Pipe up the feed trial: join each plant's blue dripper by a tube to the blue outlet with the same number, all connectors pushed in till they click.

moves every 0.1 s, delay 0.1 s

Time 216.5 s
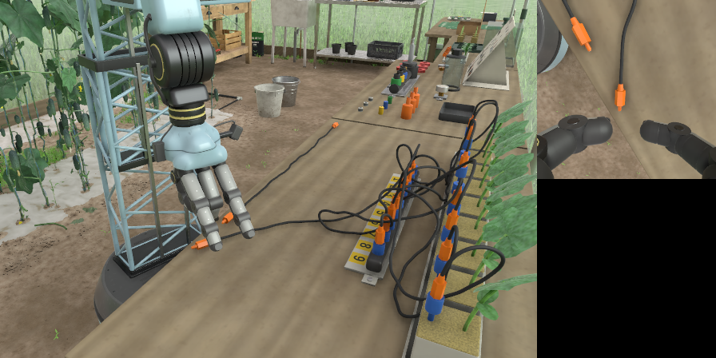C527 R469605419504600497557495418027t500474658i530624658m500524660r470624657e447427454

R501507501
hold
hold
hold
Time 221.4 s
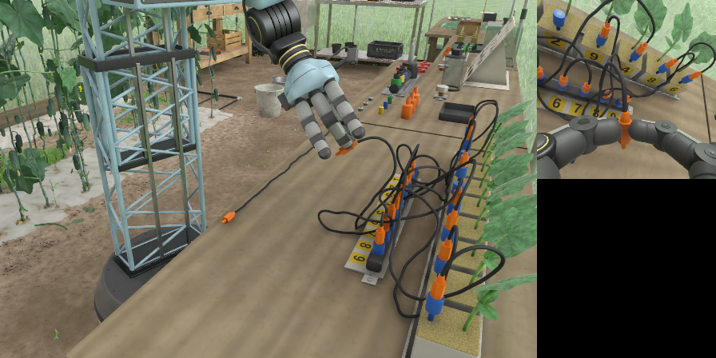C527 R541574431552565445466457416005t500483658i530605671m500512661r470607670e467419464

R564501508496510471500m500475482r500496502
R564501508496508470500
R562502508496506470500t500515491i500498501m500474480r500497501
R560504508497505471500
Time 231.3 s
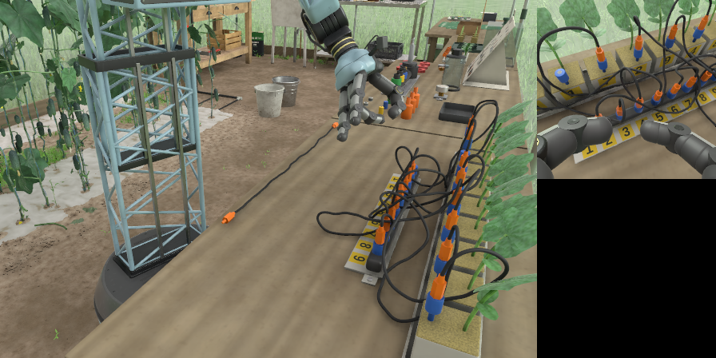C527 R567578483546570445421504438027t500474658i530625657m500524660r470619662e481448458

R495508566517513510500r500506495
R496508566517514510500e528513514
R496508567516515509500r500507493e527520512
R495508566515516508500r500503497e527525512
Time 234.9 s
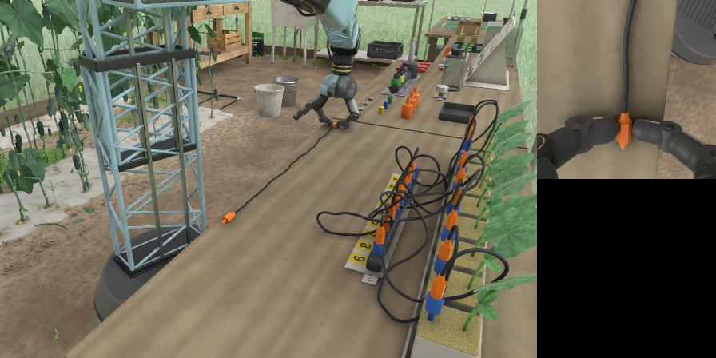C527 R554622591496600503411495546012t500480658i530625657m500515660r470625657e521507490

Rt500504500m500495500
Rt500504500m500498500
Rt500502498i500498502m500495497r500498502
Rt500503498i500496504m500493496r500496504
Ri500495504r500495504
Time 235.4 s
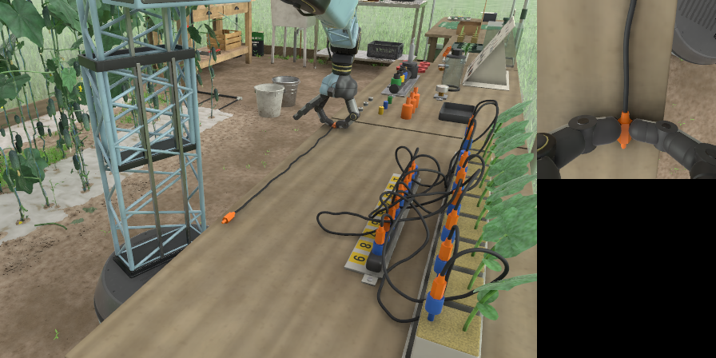C527 R554622591496600503411495546007t500482659i530625657m500512661r470625657e521507489

R500498500i500497502r500497503
R500496500i500499501
R500494500t500504498i500498502r500498502
R499490500i500496503m500493497r500499501
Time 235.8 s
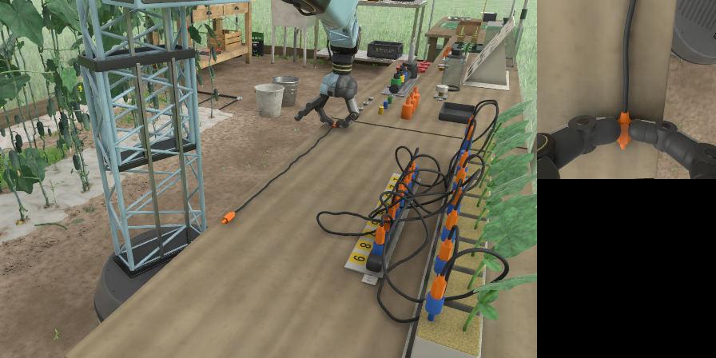C527 R554621591496600503411495546006t500482658i530621660m500512660r470621661e521507489

R499484499i500499501m500492496
R500477499t500505497i500499501m500491495e499489496
R500471500i500498501r500499500e499486495
R500461500t500506497i500499500m500490495e500479495
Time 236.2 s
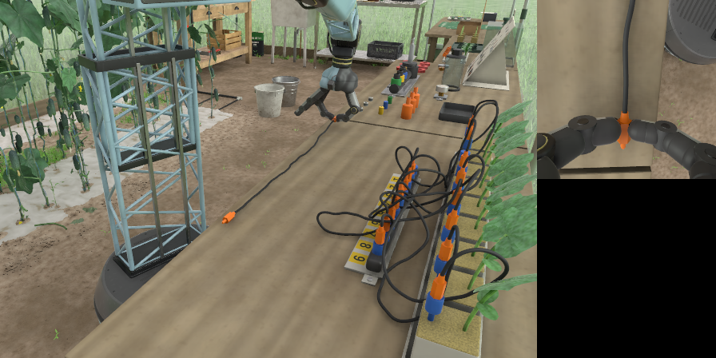C527 R554615591496600503411495546006t500482658i530619662m500512661r470620662e521503488

R500451499i500500499m500489494r500499501e501469495
R502441498499500500500t500507497i500497502m500488494r500495504e500462493
R503436495497499500500e500460495
R507437487494497499500t500508496i500496503m500487493r500498501
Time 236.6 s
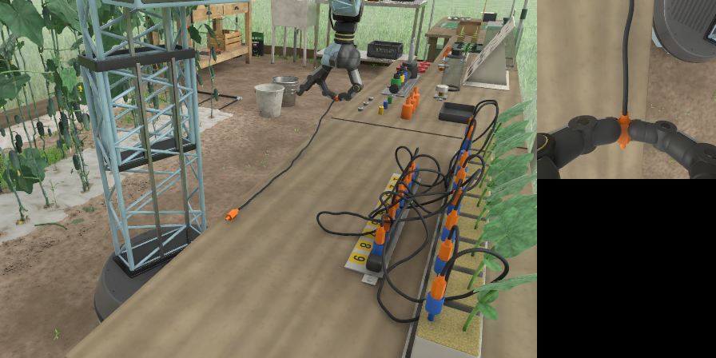C527 R554595590496600502411496546005t500482658i530616663m500511661r470618663e521491485

R512442477491495498500t500509495i500497502m500486491r500499501
R518454465486492497500i500497502m500485491r500498501
R524466455481489496500e502453508
R528476449478487495500t500510495i500498502m500483490r500499501e502459510
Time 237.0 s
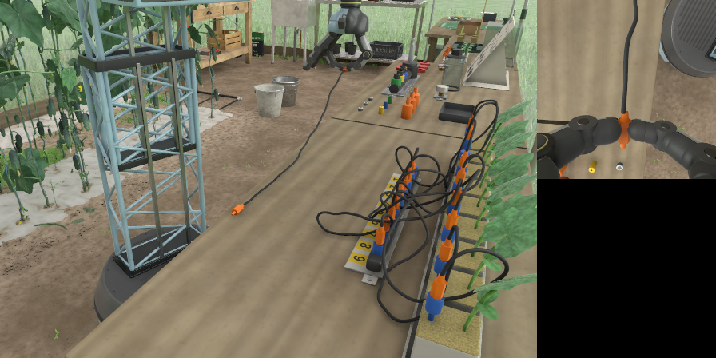C527 R559572581500599490408504539005t500483658i530612667m500511661r470614666e520470484

R529482446477487494500t500511494i500498502m500483489r500497502
R528483444476486494500
R528484444476486494500i500498501m500481488r500499500e501465514
R529484444476486495500t500512493i500499500r500499501e500470512
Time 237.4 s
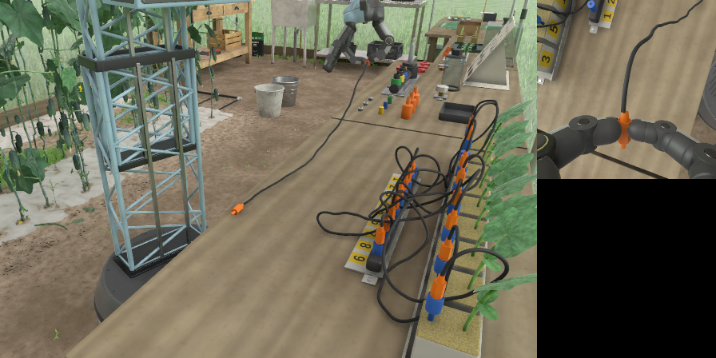C527 R571563559512591461404520517005t500483658i530610669m500511661r470610669e520454488

R529484443476486495500i500499500m500480487r500498501e499474510
R529484443476485495500i500498501m500479486r500496502e498476509
R528485443475485495500t500513493m500478486r500498501e498479508
R528485443475485495500t500513492i500497502m500478485r500498501
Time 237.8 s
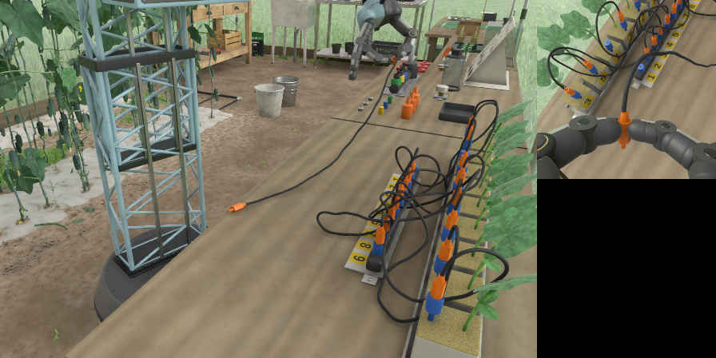C527 R583556535529573438405528489005t500483658i530608669m500511661r470607670e519442492

R529485443475485495500
R529484442475485496500t500514492i500498501m500477484r500497501
R528485442475485497500t500515491i500498501m500476483r500498501
R528485442475486497500
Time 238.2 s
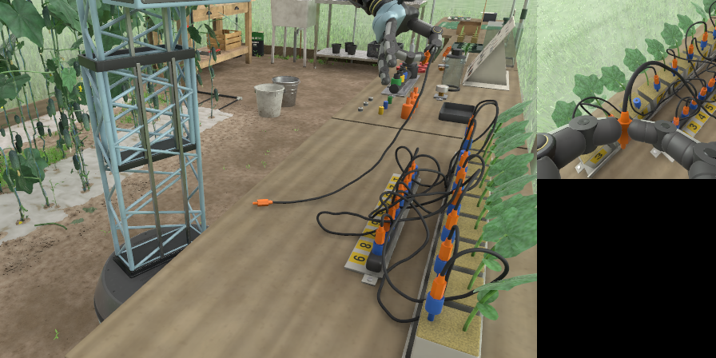C527 R596549512547547425412525460005t500483658i530605671m500511661r470605671e518435495

R528487442475486497500i500498501m500475482r500498501e499501498
R528498442476486498500
R525515446478488498500t500516490i500498501m500473481r500497502
R518537462483491499500
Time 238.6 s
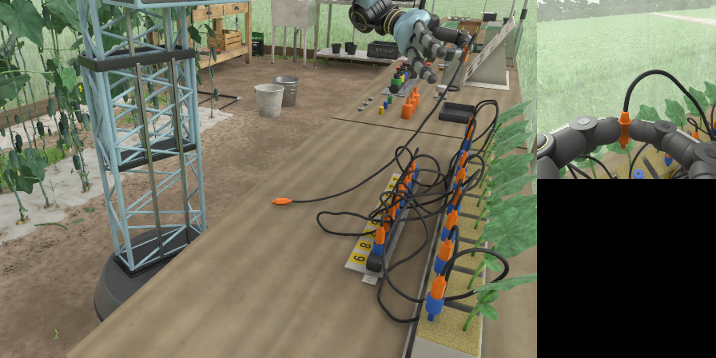C527 R608544488563519425422510438005t500483658i530603672m500511661r470603672e518435494

R510556479490494499500t500517489i500497501m500472479r500498501
R503566492
R500566497t500518489i500498502m500471478r500498501
R499556500
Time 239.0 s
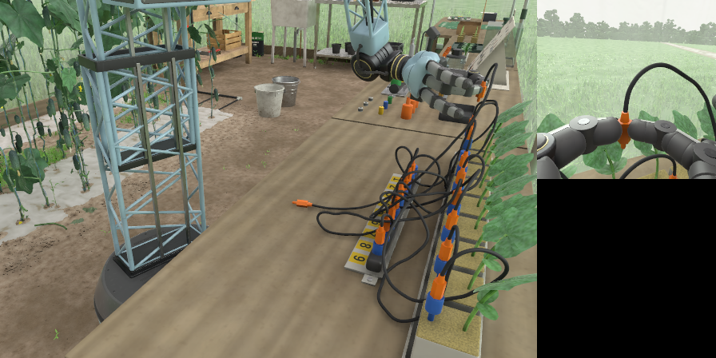C527 R613563477570506429428501430005t500483658i530600673m500511661r470600674e524456493

R499543501t500519488i500498501m500470477r500498501
R499531501
R499523500t500520487i500498501m500468476r500497501
R500513500i500498501m500468475
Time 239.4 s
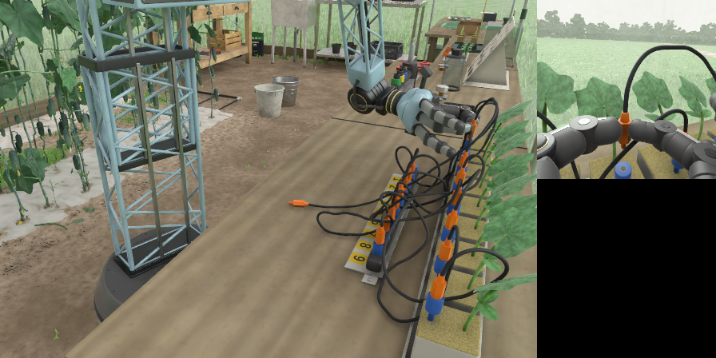C527 R613582477570506429428501430005t500483658i530598675m500511661r470598674e528473494

hold
R499500500t500521486i500497501m500467475r500498501
hold
hold
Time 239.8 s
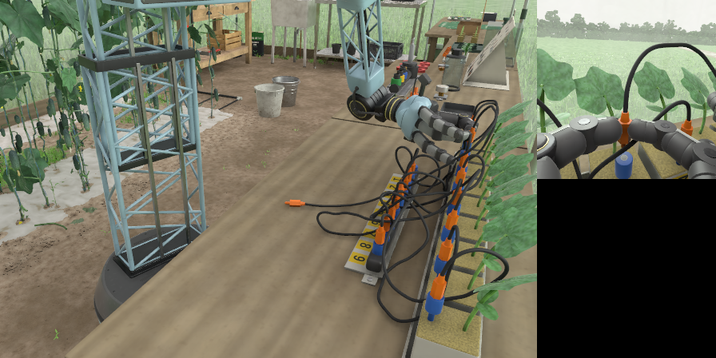C527 R613585477570506429429501430004t500483658i530596676m500511661r470596675e528476494

hold
hold
hold
R500503500
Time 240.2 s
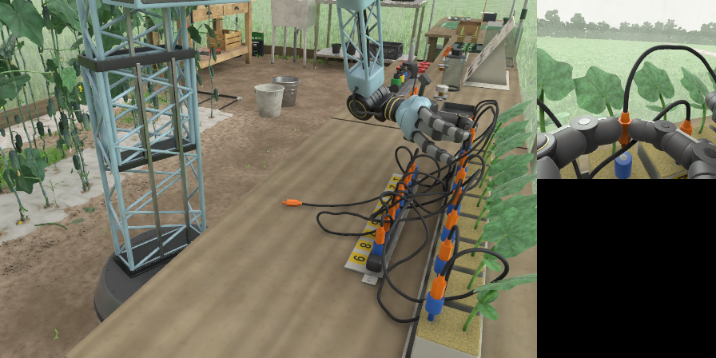C527 R613585477570506429429501430004t500483659i530594676m500511662r470595676e528476494

R500505500
R499506500
R499505500
R500506500
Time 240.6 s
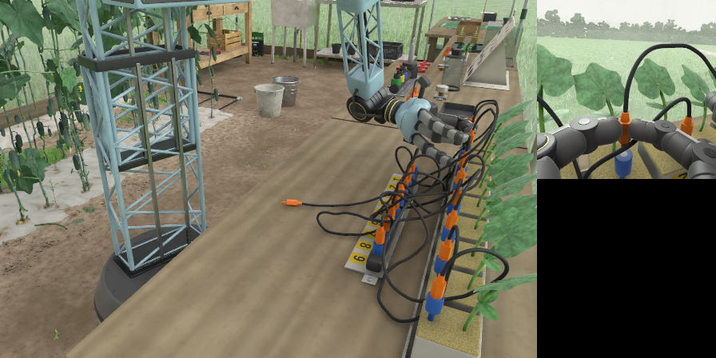C527 R613587477570506429429501430004t500483659i530594676m500511662r470595676e528477494

R500506500499500500500
R500507500
R500509500500500500500
R500511499
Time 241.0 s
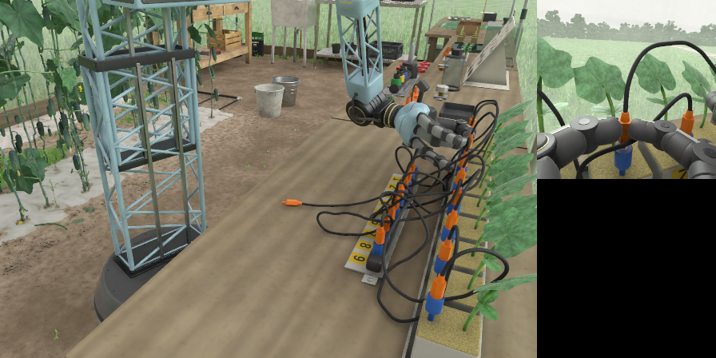C527 R613589477570506429429500430004t500484658i530594676m500511662r470595676e529480495

R500514500
R500517500
R500520500
R500519500
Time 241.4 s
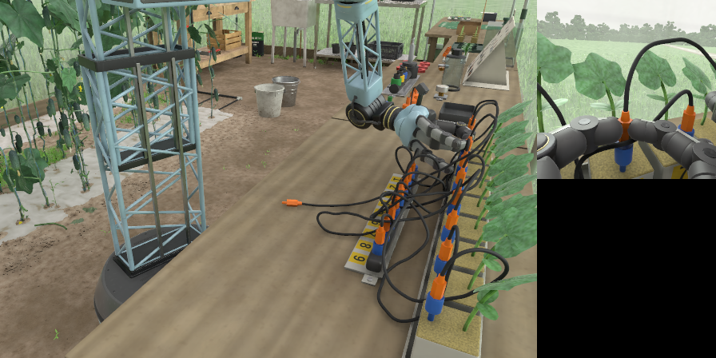C527 R613591477570505429429500430004t500484658i530594676m500511662r470595676e529482495

hold
hold
R500508499t500518488i500503499m500470478r500503499
R500501500t500508494i500514493m500485488r500513493
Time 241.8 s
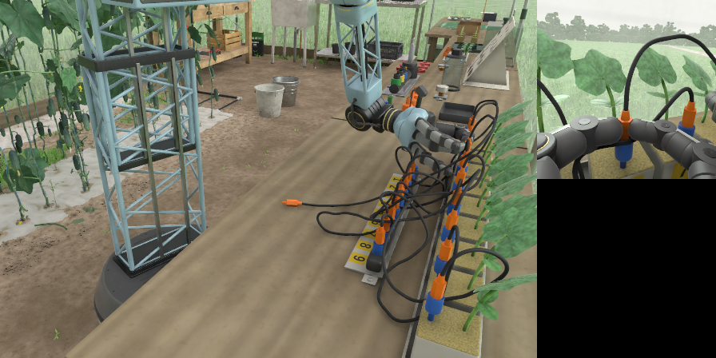C527 R613592477570505429429500430004t500484658i530594676m500511662r470595676e529484496

R500500500t500495499i500522488m500505497r500524486
Rt500490501i500521487m500512499r500521487
R500500500t500489502i500513490m500514500r500518486
R499498501t500492500i500506495m500512500r500515487
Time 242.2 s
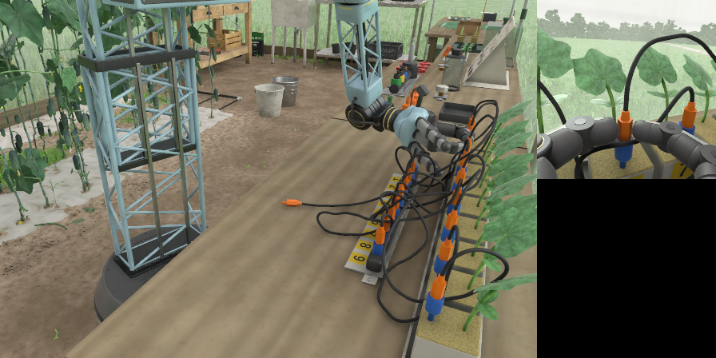C527 R613592477570506429429500430017t500478658i530617664m500518660r470617664e529482495

R492494508t500497499i500505496m500508500r500513488
R482489517502500501500t500500499i500509492m500505500r500509491
R472484529507500507500i500505496
R464481537512501512500i500503497m500501500
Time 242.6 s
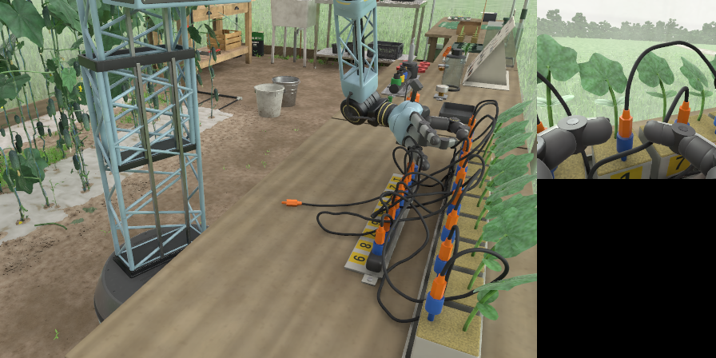C527 R609589482571508430429501429031t500473657i530623658m500528660r470627655e528480495

R458479542516501517500m500498500e486441490
R456480542519501519500m500496500e482438491
R454483533519499521500i500503497m500496500r500507493e473437485
R452489519519496521500m500497500r500502498
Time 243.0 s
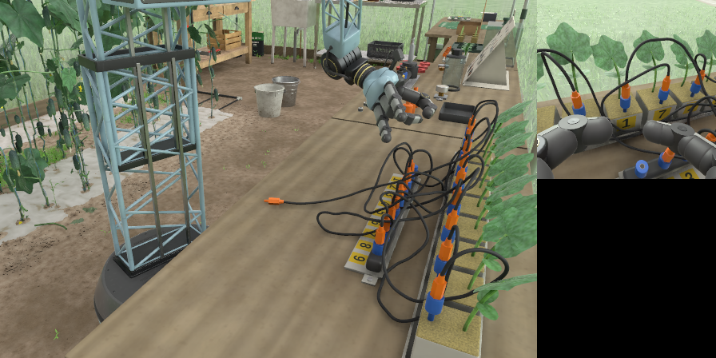C527 R591581499565540435429500429029t500474658i530622660m500526660r470628654e523458491

R448496496517491520500i500504496r500498502
R446503478515487519500r500495505
R445507468514485519500
R446509465513484520500
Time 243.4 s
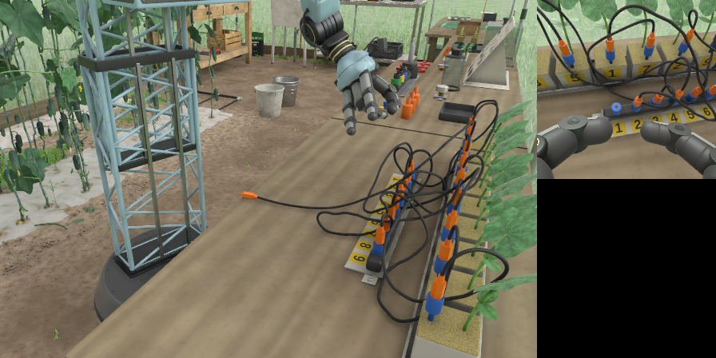C527 R570581496557569455440498420027t500474658i530622659m500524660r470626655e505436480

R446509464511484521500
R447509464510484521500
R447509464509485521500
R447510464508485522500
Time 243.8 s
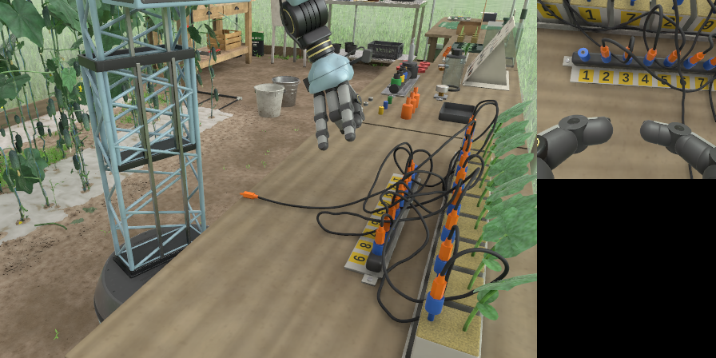C527 R547586483542588478460496408027t500474658i530622660m500524660r470625657e485419474

R448510465506484522500
R449511465505484522500
R450516466503485522500
R455522469502487521500
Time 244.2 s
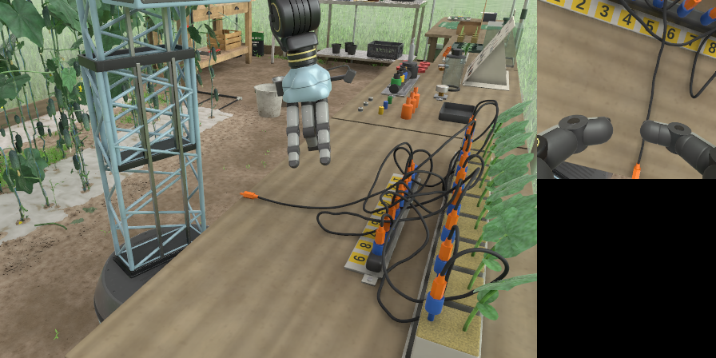C527 R525591469518598492483496402027t500474658i530622660m500524660r470625657e486410481

R469532478501491515500
R483538486500495509500
R491537493499497505500
R497529497
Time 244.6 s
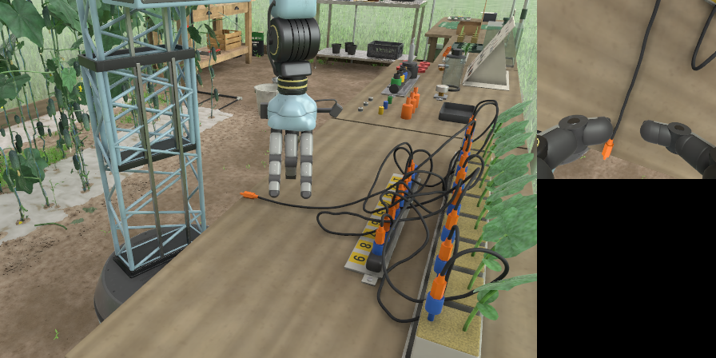C527 R513604462501600496495496400027t500474658i530622660m500524660r470625657e500420485

R501516500
hold
hold
hold
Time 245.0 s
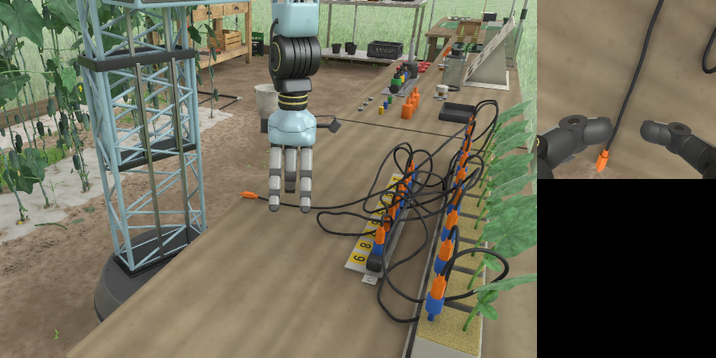C527 R513610461500600495496495400027t500474658i530622660m500524660r470625657e504427483

R490500504500504500500
R479500507500507500500
R468500511500511500500
R462500513500513500500
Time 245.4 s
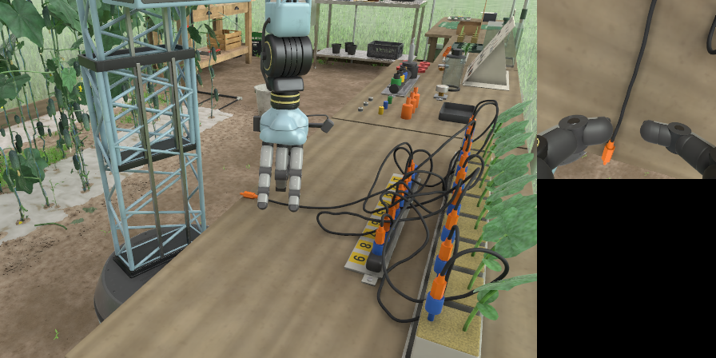C527 R507610463499600495490494401027t500474658i530622660m500524660r470625657e502427482

R461500514500513500500
R464500512500512500500
R472500510500510500500
R479500507500508500500
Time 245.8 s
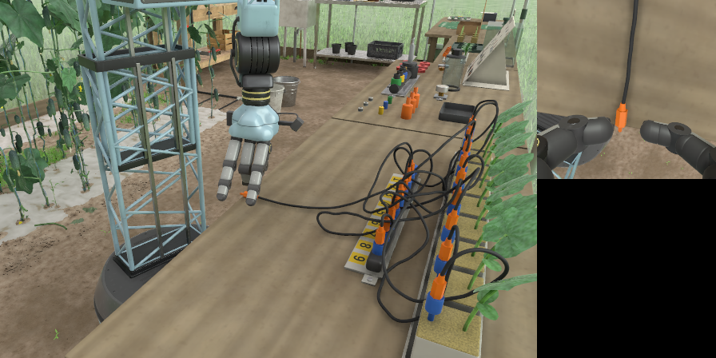C527 R491610468498600494472494404027t500474658i530622660m500524660r470625657e492426475

R489500504
hold
hold
hold
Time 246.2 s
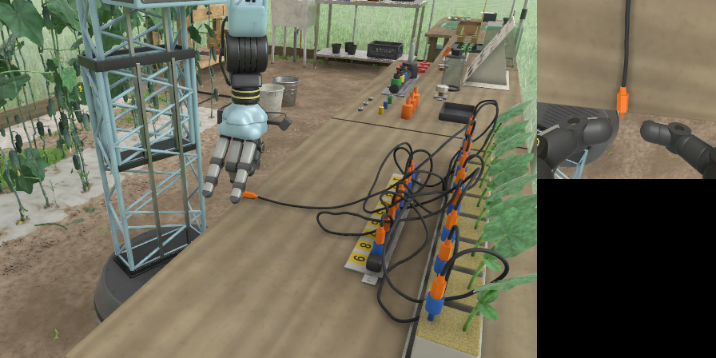C527 R488610470498600494467494406027t500474658i530622660m500524660r470625657e488426471

R501505500
R503510499
R505514499501500500500
R505516499
